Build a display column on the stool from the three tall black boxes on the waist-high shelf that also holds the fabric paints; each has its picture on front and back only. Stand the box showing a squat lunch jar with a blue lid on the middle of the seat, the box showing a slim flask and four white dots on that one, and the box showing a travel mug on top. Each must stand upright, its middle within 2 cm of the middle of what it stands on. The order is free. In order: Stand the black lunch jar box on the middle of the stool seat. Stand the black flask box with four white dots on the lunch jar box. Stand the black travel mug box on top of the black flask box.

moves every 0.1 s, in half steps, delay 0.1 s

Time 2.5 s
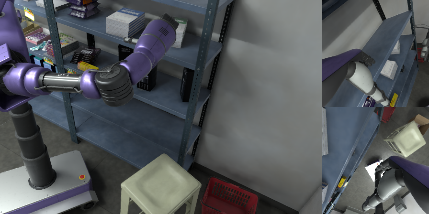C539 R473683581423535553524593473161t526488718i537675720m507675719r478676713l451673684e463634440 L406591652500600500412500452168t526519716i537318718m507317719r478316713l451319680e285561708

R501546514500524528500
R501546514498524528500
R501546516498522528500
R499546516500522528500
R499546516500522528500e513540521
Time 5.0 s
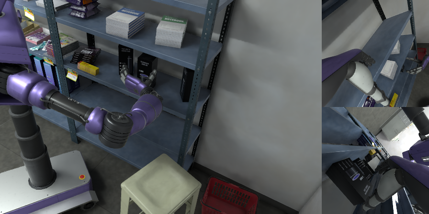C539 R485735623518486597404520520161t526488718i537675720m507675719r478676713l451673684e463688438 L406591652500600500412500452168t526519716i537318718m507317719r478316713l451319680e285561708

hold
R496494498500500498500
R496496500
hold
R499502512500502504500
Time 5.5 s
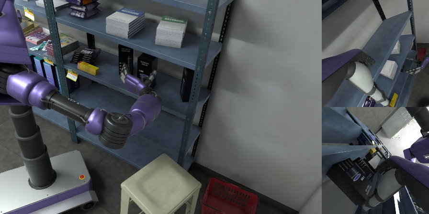C539 R485735623519486597404519522161t526488718i537675720m507675719r478676713l451673684e463689439 L406591652500600500412500452168t526519716i537318718m507317719r478316713l451319680e285561708

R504508528501506510500
R509516551501510516500
R514522565501514520500e513542575
R515524571501512518500e513544585
R516524569501510514500t500499500m500499500r500499500l500499501e509544585
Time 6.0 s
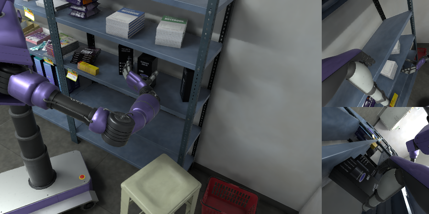C539 R489739636528489595404506529161t526488718i537675720m507675719r478676713l451673684e465695447 L406591652500600500412500452168t526519716i537318718m507317719r478316713l451319680e285561708

R514522559499508508500t500508500i500491500m500491500r500491500l500492504
R513518551t500510500i500488500m500488500r500488500l500491504
R510516539t500509499i500490500m500488500r500488500
R506512530500502500500t500508499m500495500r500495500l500499500
R503506518t500503500i500497500m500497500r500497500l500499501
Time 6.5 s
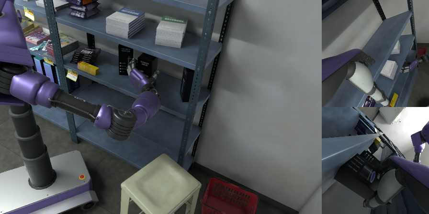C539 R493745650532490594405500532137t527499718i537663720m507662719r478663713l451665688e466702462 L406591652500600500412500452168t526519716i537318718m507317719r478316713l451319680e285561708

Ri500500499m500499500
R498498498t500504501i500498500m500497500
R498498496t500503500m500499500r500499500l500499501
Ri500494500m500495500r500495500l500492503
Rt500501499i500496500m500495500l501487503
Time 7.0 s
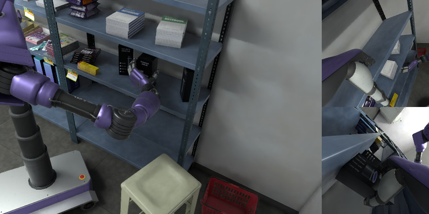C539 R494746652533490594406500533128t527505718i537660720m507659719r478661713l451663689e466703465 L406591652500600500412500452168t526519716i537318718m507317719r478316713l451319680e285561708

Rt499503500i500496500m500495500r500495500
Rt499504500i500495500m500495500r500495500l500495500
Rt500505500m500495500r500495500l499502500
Ri500495500m500495500r500495500
Rt500504500i500495500m500495500r500495500l500502500
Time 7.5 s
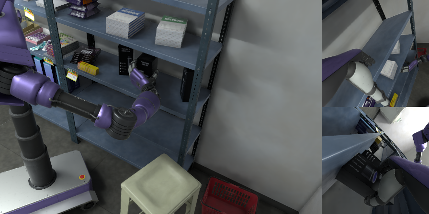C539 R494746652533490594406500533115t526510718i536652719m507651719r478652713l452653691e466703465 L406591652500600500412500452168t526519716i537318718m507317719r478316713l451319680e285561708

Rt500504500i500495500m500495500r500495500
Rt500505500i500495500m499500500r500495500
Rt500499500i500495500m500501500r500495500
Rt500502500i500499500m500499500r499500500
Rt500510500i500497500m500496500r500499500
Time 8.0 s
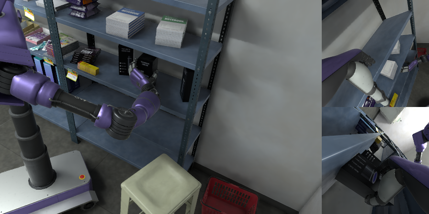C539 R494746652533490594406500533109t526511718i536645719m507648719r478645713l452653691e466703465 L406591652500600500412500452168t526519716i537318718m507317719r478316713l451319680e285561708

Rt501518500i500494500m500495500r500499500
Rt501520499i500492499m500495499
Rt501518499r500497500
Rt500519499i500490500m500493499
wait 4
R496496498
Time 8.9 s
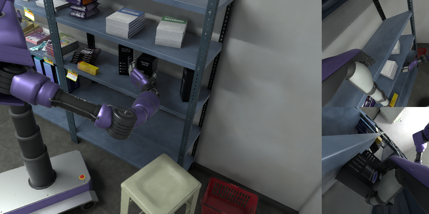C539 R494746652533490594406501533105t527515718i537646720m507646719r478646713l452653691e466703465 L406591652500600500412500452168t526519716i537318718m507317719r478316713l451319680e285561708

hold
R496496498
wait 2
R496494498
R496480494500502500500
R497464488500504500500
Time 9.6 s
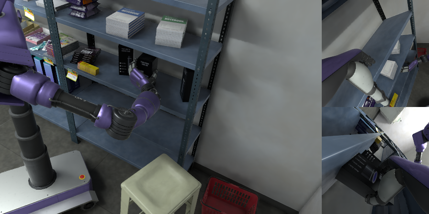C539 R494745652533490594406500533105t527515718i537646720m507646719r478646713l452653691e466703464 L406591652500600500412500452168t526519716i537318718m507317719r478316713l451319680e285561708

R498452470500510500500
R497452448500516500500
R499466424502524500500
R500480408504528500500e463532415
R502494410504524500500t498518499
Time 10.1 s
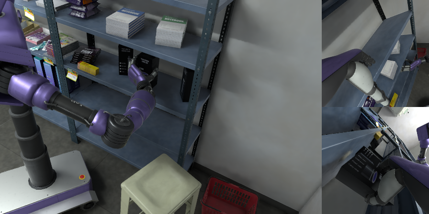C539 R495735641546492588412501547105t528515718i537646720m507646719r478646713l452653691e462702447 L406591652500600500412500452168t526519716i537318718m507317719r478316713l451319680e285561708

R503498424506518498500
R504504432506516498500
R504506436504516498500
R504506436504516498500
R504504438504516498500
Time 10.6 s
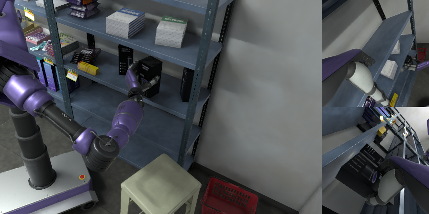C539 R498736619564493577423501564105t528515718i537645720m507646719r478646713l452653691e449712425 L406591652500600500412500452168t526519716i537318718m507317719r478316713l451319680e285562708

R504508438504514498500t497519499r501497500
R506508436504514496500
R506510434504516496500
R506510432504516498500
R507514428504516498500e452534475
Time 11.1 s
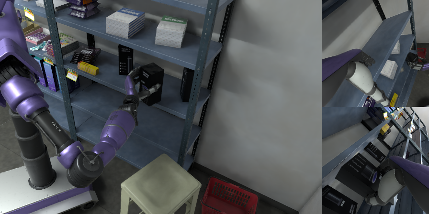C539 R501738601573492568432501574105t527515718i537645720m507646719r479646713l452653691e433722411 L406591652500600500412500452168t526519716i537318718m507317719r478316713l451319680e285562708

R509514428502516498500e449534477
R511518427502516496500e445540480
R511520423502516496500e443540480
R513524419502518498500e441538480
R514526415502518498500e441534482
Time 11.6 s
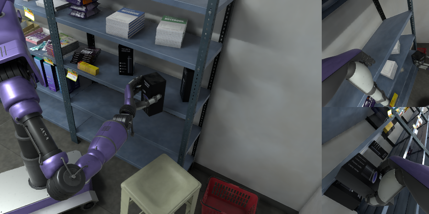C539 R504743581581492559441501581105t527515718i537645720m507646719r479646713l452653691e418726399 L406591652500600500412500452168t526519716i537318718m507317719r478316713l451319680e285562708

R514528411502520496500e439532482
R516530405502520496500e439530482
R518530401502520498500 L496498498
R519532399502518498500
R519532399500518496500
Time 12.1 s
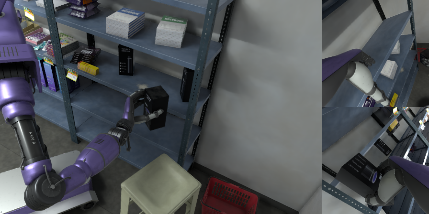C539 R509751555587492548452500588105t527515718i537645720m507646719r479646713l452653691e402724386 L406591652500600500412500452168t526519716i537318718m507317719r478316713l451319680e286561708

R519532399500520496500
R519530397500520498500e455516489
R519528395500518498500e463508490
R519528395500518496500e467508490
R517530395500518496500
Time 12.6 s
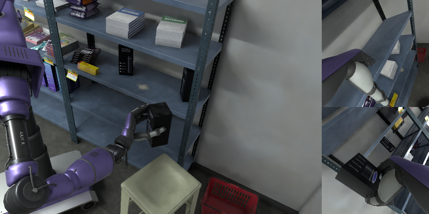C539 R514759528592492539461500592105t527515718i537645720m507646719r479646713l452653691e392714376 L406591652500600500412500452168t526519716i537318718m507317719r478316713l451319680e286561708

R517530395500518498500
R517528393500518498500
R517530393500516496500e476514498
R515532397500516496500e484514501
R514530405500516496500
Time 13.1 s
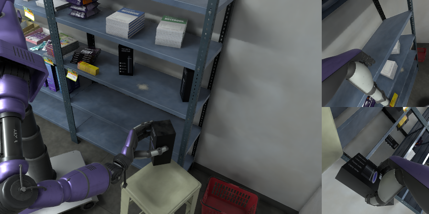C539 R519767500595492531469500595105t527515718i537645720m507646719r479646713l452653691e387704370 L406591652500600500412500452168t526519716i537318718m507317719r478316713l451319680e286561708

R511528419500514498500
R508524436500512498500
R504512462
hold
hold
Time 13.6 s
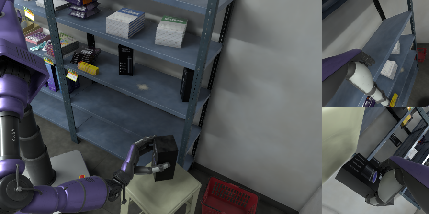C539 R522774481596490526474500597105t527515718i537645720m507646719r479646713l452653691e384702369 L406591652500600500412500452168t526519716i537318718m507317719r478316713l451319680e285561708

hold
R495514478
R497532458500502500500
R499542452498502500500
R501538458e515526515
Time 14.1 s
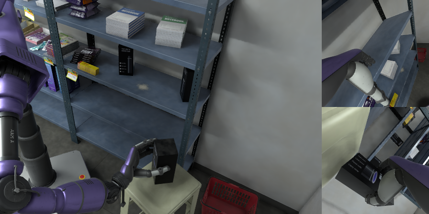C539 R522778477597491523477500597105t527515718i537645720m507646719r479646713l452653691e382704369 L406591652500600500412500452168t526519716i537318718m507317719r478316713l451319680e285561708

R500534468e515528515
R499528478e513534517
R499524486e509532515
R499516492t497519499m501494499e509528515
R496510496e509522513
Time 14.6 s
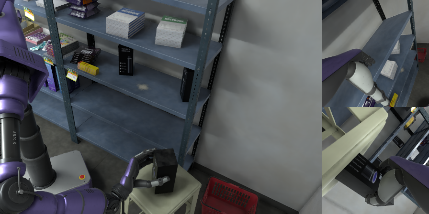C539 R523787469597490523477501597105t527515718i537645720m507646719r479646713l452653691e383708371 L406591652500600500412500452168t526519716i537318718m507317719r478316713l451319680e285562708

R496502498t497514500i500492500m500495500r500498500e511516511
R496500498500502502500t499505500i500497500m500498500r500499500e511512509
Rt501499500i500501500m500501500r500501500l500501500e511512509
Rt501499500i500503500m500502500r500502500
Rt501498500i500504500m500504500r500504500l500504500
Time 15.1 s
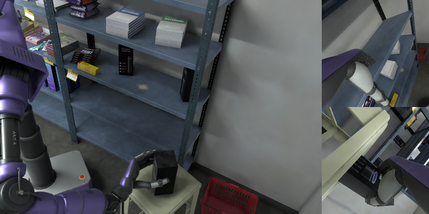C539 R523789469597490522478500598107t526513718i537646720m507646720r479646713l452654691e383710371 L406591652500600500412500452168t526519716i537318718m507317719r478316713l451319680e285561708

Rt501497500i500504500m500505500r500505500l500504499
Rt500489500i500512500m500512500r500513500l500510497
Rt500489500i500514500m500514500r500514500
Rl500506498
Rt500498500
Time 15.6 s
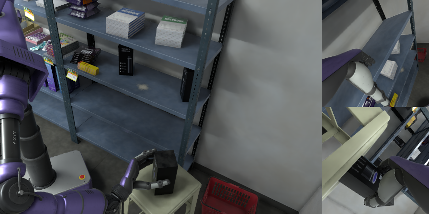C539 R523789469597491522478501598131t527502718i537660720m507660720r479661713l452664688e383709371 L406591652500600500412500452168t526519716i537318718m507317719r478316713l451319680e285561708

hold
hold
R471498490t500491500i500509500m500509500r500509500l499509496
R443500484t500489500i500511500m500511500r500512500l499511495e490492493
R419500481i500509500e487478487
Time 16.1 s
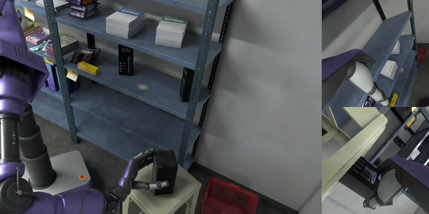C539 R519790467597491522478501598149t526494718i537670720m507669720r479670713l451670686e382708370 L406591652500600500412500452168t526519716i537318718m507317719r478316713l451319680e285561708

R411498482t500497500e477484488
R412498494502498496500e474494492
R417496513502496496500e478506497
R431490540502492496500e492512501
R444488564502486496500e510516507
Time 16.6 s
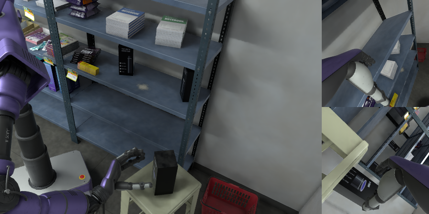C539 R497790468597492525475500597160t526489718i537675720m507674720r479676713l451676683e375699365 L406591652500600500412500452168t526519716i537318718m507317719r478316713l451319680e286561708

R457484583502482496500e527522514
R464484594502480500500e539522517
R472482598502478502500e549520519
R474482598502476502500e557520522
R478478599502476502500e561518524
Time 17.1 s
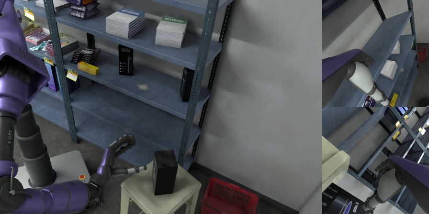C539 R487786493592489538461499592160t526489718i537675720m507675720r479676713l451676683e377703367 L406591652500600500412500452168t526519716i537318718m507317719r478316713l451319680e285561708

R479480601500476504500
R479478601500474504500
R479478601498474504500
R480478599498474504500
R479476601498474504500
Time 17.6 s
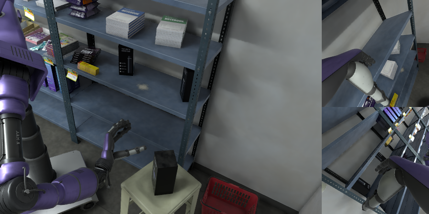C539 R482781522584489554446499584160t526489718i537675720m507675720r479676713l451676683e385710372 L406591652500600500412500452168t526519716i537318718m507317719r478316713l451319680e285561708

R482476599498474504500
R482476597498476504500e557536542
R480476597498476504500e545550545
R480474599498476504500e541560553
R480474599498476506500e544560559
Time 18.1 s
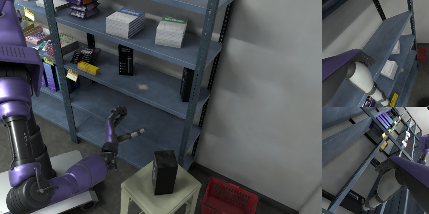C539 R477776550573490568432499573160t526489718i537675720m507675720r479676713l451676683e393721380 L406591652500600500412500452168t526519716i537318718m507317719r478316713l451319680e285561708

R481474601498478506500e552558566
R481476601498478504500e558556570
R481476601498478504500e561552576
R482474599498478504500e563548580
R481472601496478504500e563546586
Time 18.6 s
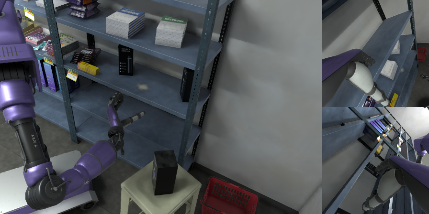C539 R472770579560492579420498560160t526489718i537675720m507675720r479676713l451676683e400737395 L406591652500600500412500452168t526519716i537318718m507317719r478316713l451319680e285561708

R480474599496480504500e568540589
R482474597496480504500e581522587
R482476597496480504500e592506590
R484472599496480502500e596498596
R481472601494480502500
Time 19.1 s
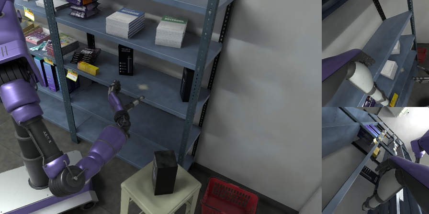C539 R467764607547494588412498547160t526489718i537675720m507675720r479676713l451676683e414746414 L406591652500600500412500452168t526519716i537318718m507317719r478316713l451319680e285561708

R479472601494480504500
R481472601494480504500
R481472601492480501500
R481472601492482501500
R481472601492482501500
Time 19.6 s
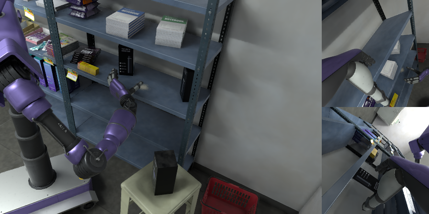C539 R462758635532498595405499532160t526489718i537675720m507675720r479676713l451676683e433744438 L406591652500600500412500452168t526519716i537318718m507317719r478316713l451319680e285561708

R482472599492482501500
R484472595492484501500
R487476583492488501500
R487478571494492500500
R489484543496496500500
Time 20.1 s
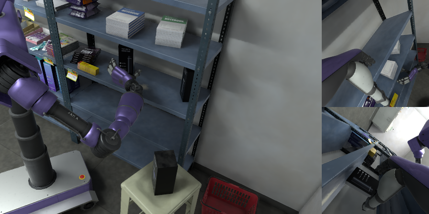C539 R458752661519502598402499519160t526489718i537675720m507675720r479676713l451676683e447739465 L406591652500600500412500452168t526519716i537318718m507317719r478316713l451319680e285561708

R493492516
R498496498498500500500
hold
hold
R495496516
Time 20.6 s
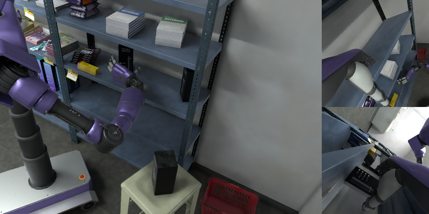C539 R457751665517504598402500517160t526489718i537675720m507675720r479676713l451676683e450736471 L406591652500600500412500452168t526519716i537318718m507317719r478316713l451319680e285561708

R494490538498496500500
R490486559
R491482574496496500500
R491484576496496500500
R493482572t500501500m500499500r500499500l500499501
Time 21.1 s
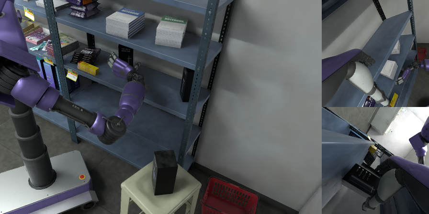C539 R455748679513505599401500513160t526489718i537675720m507675720r479676713l451676683e452735484 L406591652500600500412500452168t526519716i537318718m507317719r478316713l451319680e285561708

R494488562t500510500i500491500m500491500r500491500l501492504
R495488554t500511500i500489500m500489500r500489500
R497490542t500510499i500491499m500489499r500489500l500494503
R496492530t500503500i500498500m500495500r499496500l500498501
R497496516t500503500i500496500m500497500r500496500l500497501
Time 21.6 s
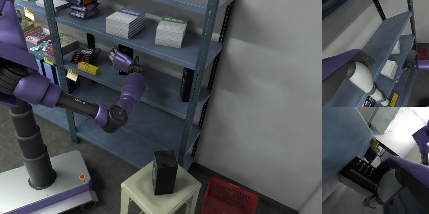C539 R454746695512506599401500512135t527502718i537663720m507662719r479663713l451667687e452732501 L406591652500600500412500452168t526519716i537318718m507317719r478316713l451319680e285561708

Rt500503500i500498500r500498500l500496502
R498496498500500498500t499500500i500501500r500500499l500502499
Rt500501500i500500499m500499500r500496500l500496502
R498498498t500507500i500496500m500497500r500495500l500494502
Rt500504500i500497500m500495500r500495500l500486503
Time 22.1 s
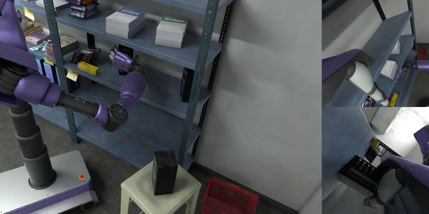C539 R454746696513506599401500513131t526504718i537661719m507660719r478659713l452663689e452731504 L406591652500600500412500452168t526519716i537318718m507317719r478316713l451319680e285561708

Rt500504500i500494500m500495500r500495500
Rt500504500m500495500r500495500l500493501
Ri500495500m500495500r500495500l500494500
Rt500504500i500494500m500495500r500495500l500494500
Rt500504500i500494500m500495500r500495500l500495500
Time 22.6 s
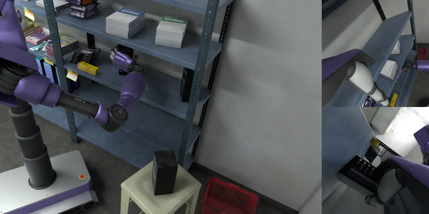C539 R455746696513506599401500513115t527512718i537654719m507652719r478651713l452647691e452731503 L406591652500600500412500452168t526519716i537318718m507317719r478316713l451319680e285561708

Rt500504500i500495500m500495500r500495500l500501500
Rt500499500i500494500m500495500r500495500
Rm499500500r499500500
Rt500505500i500499500m499500500r499500500
Rt500514500i500498500m500498500r500499500l500499500
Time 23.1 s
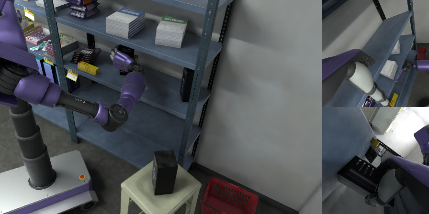C539 R455746696513506599401501513109t527511718i537646719m507647719r478646713l452647691e452731503 L406591652500600500412500452168t526519716i537318718m507317719r478316713l451319680e285561708

Rt500521499i500494500m500496499
Ri500491500m500495499r501497500
Rt501519499i500489500m500493499l500499500
Rr500497500
Rl500499500
Rl500499500
hold
R500486496
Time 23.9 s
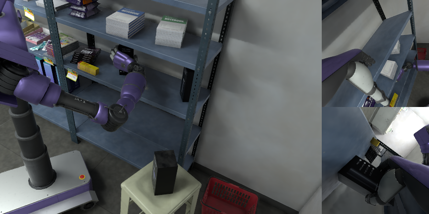C539 R454746696513506599401501513105t527516718i537647719m507647719r478647713l452644691e452731503 L406591652500600500412500452168t526519716i537318718m507317719r478316713l451319680e285561708

R503468490500502500500
R508452474500506500500
R515444455500510500500
R524452431500516500500t498519499r500497500
R534462414502522500500
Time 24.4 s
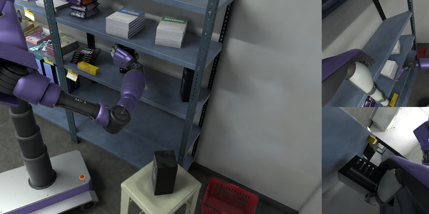C539 R458737689520507598402500520105t529516718i537647719m507647719r478646713l452644691e456727496 L406591652500600500412500452168t526519716i537318718m507317719r478316713l451319680e285561708

R540476404502524500500
R540484402502524498500
R540488404502524498500
R538492406502524498500t497519499
R538494408500524498500
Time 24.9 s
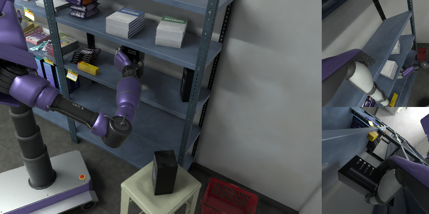C539 R471732662546507589411500546105t529516718i537647719m507647719r478646713l452644691e460717465 L406591652500600500412500452168t526519716i537318718m507317719r478316713l451319680e285561708

R540494408500524498500
R540492408500524498500
R538494408500524498500
R536492410500526498500
R538494408498526498500
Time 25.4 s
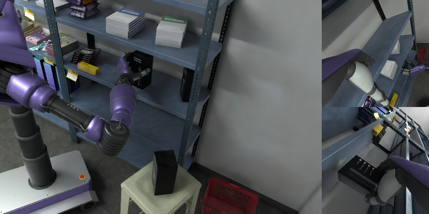C539 R484732635567506574426500567105t528516718i537647720m507647719r478646713l452644691e460703441 L406591652500600500412500452168t526519716i537318718m507317719r478316713l451319680e285561708

R538492408498528500500
R538492408500530500500t496519499
R538492408500530498500e486484465
R540490408498532498500e488484469
R540490408498532498500e490484475
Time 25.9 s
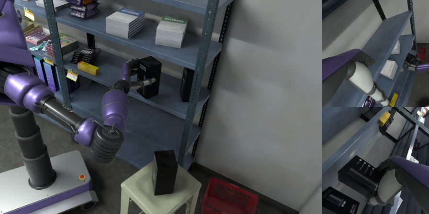C539 R496730608585507553447500585105t527516718i537646720m507647719r478646713l452644691e455693424 L406591652500600500412500452168t526519716i537318718m507317719r478316713l451319680e285561708

R538490410500532498500e489490479
R538488408500532498500e487498481
R538488408498534498500e493496488
R538490408498534498500e495498492
R540488410500534498500e496502496
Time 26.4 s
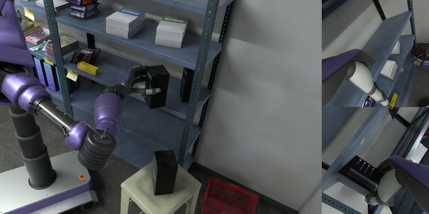C539 R508728581596507526474500597105t527516718i537646720m507647719r478646713l452644691e449688412 L406591652500600500412500452168t526519716i537318718m507317719r478316713l451319680e286561708

R540488408500534498500e498502502
R540488408498536498500e502504504
R538484408498536496500e504504506
R536486408498534498500e503504508
R536484406500534498500e503504508
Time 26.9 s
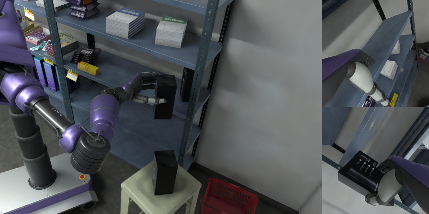C539 R520725554600507496504500600105t527516718i537646720m507647719r478646713l452644691e445686405 L406591652500600500412500452168t526519716i537318718m507317719r478316713l451319680e285561708

R534486406500536498500e507506509
R530482406498534498500e509502515
R526482405498534498500e507502509
R522480405498534498500e507506510
R516482409498532498500e509502511
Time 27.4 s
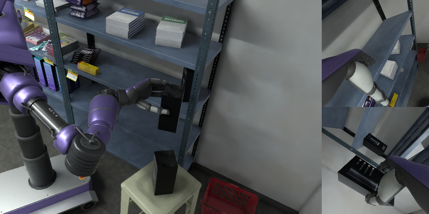C539 R528722525594508466534500594105t527516718i537646720m507647719r478646713l452644691e441683400 L406591652500600500412500452168t526519716i537318718m507317719r478316713l451319680e285561708

R511482419498528498500
R508484432498522498500
R505488458498516498500
R501494484
hold
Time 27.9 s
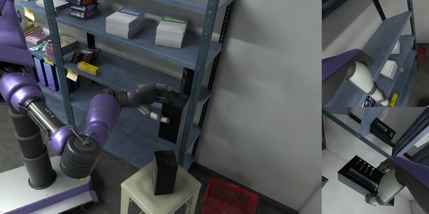C539 R530718506586507449551500586105t527516718i537646720m507647719r478646713l452644691e438680396 L406591652500600500412500452168t526519716i537318718m507317719r478316713l451319680e285561708

hold
hold
hold
R498494476498504498500
R495490454498510498500
